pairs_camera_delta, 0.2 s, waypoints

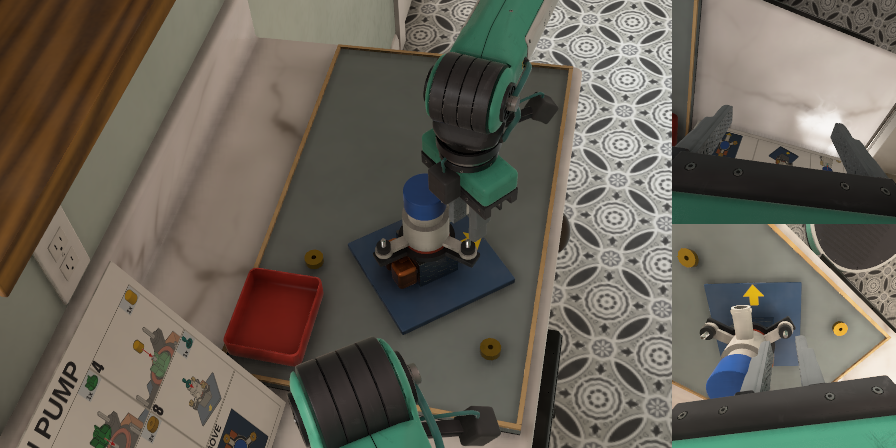R 156 -4 1050, 11 61 78, 56 61 -56, 26. L 33 250 783, 10 62 78, -11 79 -61, 110. Base. Camera 980, -10 -61 -78

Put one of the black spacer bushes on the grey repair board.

R: position x=+2 y=+10 z=+12 | L: position x=+0 y=+0 z=+0 | base forward=+0 left=+0 turn_left=+0.0
